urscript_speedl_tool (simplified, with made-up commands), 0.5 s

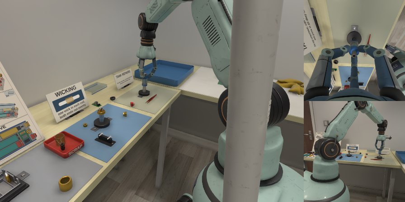R -14 303 912, 0 100 -1, 61 0 -79, 22, tips 0 -19 146, 16 9 146, -17 9 146. Base. Camera 407, 3 44 90, 100 -6 0

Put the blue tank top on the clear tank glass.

speedl(in_tool([0.000, 0.000, 0.001, 0.01, 0.00, -0.37]), a=5)
rq_move(196)
set_thumb([-0.001, -0.032, 0.006])
set_index([0.037, 0.019, 0.011])
set_middle([-0.033, 0.021, 0.009])
set_base([0.000, 0.000, 0.000])
